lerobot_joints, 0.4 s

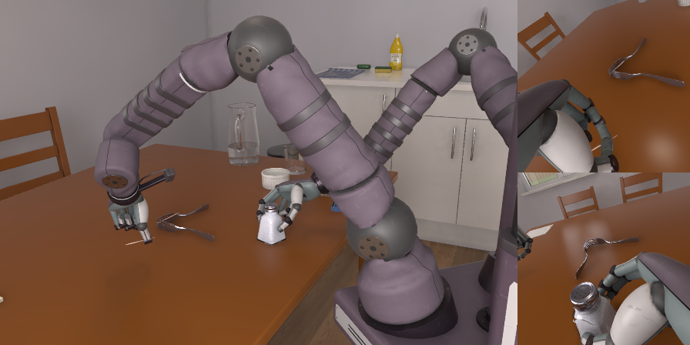R joints -26 44 10 120 -45 -23 65, 465 254 41, -37 67 -64, 88 48 0, 42, tips 16 9 140, 24 66 141, 6 67 141, -9 36 58, -23 36 52. L joints 45 10 -3 100 34 39 -67, 430 555 59, 3 -19 -98, -100 -8 -2, 0, tips 18 -34 122, 18 -44 123, 7 -37 67, -9 -36 59, -23 -35 54. Torso joints 363. Camera -632 621 540, 91 -28 -30, -30 -95 -3
{"right_j1.pos": -26.0, "right_j2.pos": 44.4, "right_j3.pos": 10.2, "right_j4.pos": 119.8, "right_j5.pos": -45.1, "right_j6.pos": -23.2, "right_j7.pos": 64.8, "right_grip.pos": 37, "right_thumb_x.pos": 15.8, "right_thumb_y.pos": 9.4, "right_thumb_z.pos": 139.7, "right_index_x.pos": 23.9, "right_index_y.pos": 66.2, "right_index_z.pos": 140.7, "right_middle_x.pos": 6.3, "right_middle_y.pos": 67.5, "right_middle_z.pos": 141.5, "right_ring_x.pos": -9.1, "right_ring_y.pos": 36.4, "right_ring_z.pos": 57.7, "right_little_x.pos": -23.0, "right_little_y.pos": 35.6, "right_little_z.pos": 52.0, "left_j1.pos": 44.9, "left_j2.pos": 9.8, "left_j3.pos": -2.6, "left_j4.pos": 100.3, "left_j5.pos": 34.0, "left_j6.pos": 39.2, "left_j7.pos": -67.2, "left_grip.pos": 0, "left_thumb_x.pos": 17.6, "left_thumb_y.pos": -33.7, "left_thumb_z.pos": 121.7, "left_index_x.pos": 18.5, "left_index_y.pos": -44.3, "left_index_z.pos": 123.3, "left_middle_x.pos": 7.2, "left_middle_y.pos": -37.0, "left_middle_z.pos": 67.2, "left_ring_x.pos": -9.0, "left_ring_y.pos": -35.7, "left_ring_z.pos": 59.5, "left_little_x.pos": -22.6, "left_little_y.pos": -34.8, "left_little_z.pos": 53.7, "t1.pos": 362.8}

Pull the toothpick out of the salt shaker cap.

{"right_j1.pos": -25.9, "right_j2.pos": 44.4, "right_j3.pos": 10.2, "right_j4.pos": 119.7, "right_j5.pos": -45.2, "right_j6.pos": -23.2, "right_j7.pos": 64.9, "right_grip.pos": 24, "right_thumb_x.pos": 16.2, "right_thumb_y.pos": 29.4, "right_thumb_z.pos": 136.7, "right_index_x.pos": 22.6, "right_index_y.pos": 56.4, "right_index_z.pos": 138.0, "right_middle_x.pos": 6.3, "right_middle_y.pos": 56.0, "right_middle_z.pos": 138.0, "right_ring_x.pos": -9.1, "right_ring_y.pos": 36.4, "right_ring_z.pos": 57.7, "right_little_x.pos": -23.0, "right_little_y.pos": 35.7, "right_little_z.pos": 52.1, "left_j1.pos": 46.8, "left_j2.pos": 15.0, "left_j3.pos": -2.3, "left_j4.pos": 100.4, "left_j5.pos": 33.6, "left_j6.pos": 28.5, "left_j7.pos": -76.9, "left_grip.pos": 0, "left_thumb_x.pos": 18.1, "left_thumb_y.pos": -37.9, "left_thumb_z.pos": 119.6, "left_index_x.pos": 18.1, "left_index_y.pos": -41.8, "left_index_z.pos": 121.8, "left_middle_x.pos": 7.1, "left_middle_y.pos": -37.1, "left_middle_z.pos": 67.2, "left_ring_x.pos": -9.0, "left_ring_y.pos": -35.8, "left_ring_z.pos": 59.5, "left_little_x.pos": -22.6, "left_little_y.pos": -34.5, "left_little_z.pos": 54.0, "t1.pos": 362.8}
